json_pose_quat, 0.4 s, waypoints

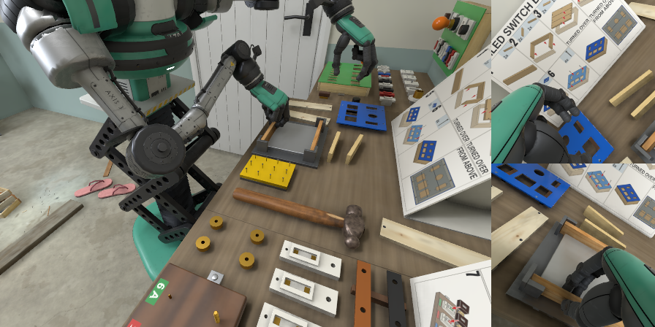R 363 106 839, -1 16 -99, 100 -1 -1, 5, tips 15 37 124, 23 56 126, 6 57 125, -10 42 56, -22 42 51. L 537 208 973, 0 0 -100, -96 29 0, 50, tips 15 -14 124, 24 -79 125, 6 -79 126, -10 -41 66, -21 -39 59. Base. Camera 536 -516 1185, -32 72 -62, 92 39 -2
{"right": {"position": [0.363, 0.106, 0.839], "rotation": [0.061, -0.707, -0.703, -0.053], "gripper": 0.005, "thumb": [0.015, 0.037, 0.124], "index": [0.023, 0.056, 0.126], "middle": [0.006, 0.057, 0.125], "ring": [-0.010, 0.042, 0.056], "little": [-0.022, 0.042, 0.051]}, "left": {"position": [0.537, 0.208, 0.973], "rotation": [0.003, -0.596, 0.803, 0.000], "gripper": 0.050, "thumb": [0.015, -0.014, 0.124], "index": [0.024, -0.079, 0.125], "middle": [0.006, -0.079, 0.126], "ring": [-0.010, -0.041, 0.066], "little": [-0.021, -0.039, 0.059]}, "base": [0.000, 0.000, 0.000]}

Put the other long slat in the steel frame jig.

{"right": {"position": [0.363, 0.106, 0.837], "gripper": 0.000, "thumb": [0.017, 0.047, 0.121], "index": [0.022, 0.050, 0.123], "middle": [0.006, 0.053, 0.123], "ring": [-0.011, 0.042, 0.056], "little": [-0.021, 0.042, 0.051]}, "left": {"index": [0.024, -0.080, 0.125]}}
